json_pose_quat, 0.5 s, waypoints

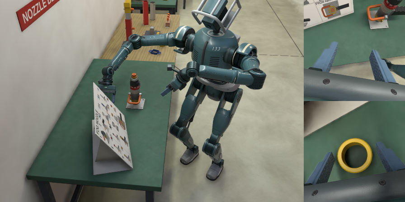R 610 -394 31, 53 35 -78, 55 -83 0, 80. L 519 4 261, 16 -63 -76, -97 -25 1, 62. Base. Camera 1524 752 1114, -62 -52 -59, -64 77 -1
{"right": {"position": [0.610, -0.394, 0.031], "rotation": [0.095, -0.902, -0.272, -0.321], "gripper": 0.080}, "left": {"position": [0.519, 0.004, 0.261], "rotation": [0.213, 0.742, -0.576, 0.270], "gripper": 0.062}, "base": [0.000, 0.000, 0.000]}

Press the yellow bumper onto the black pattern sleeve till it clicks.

{"right": {"position": [0.610, -0.394, 0.023], "rotation": [0.094, -0.902, -0.272, -0.322], "gripper": 0.040}}
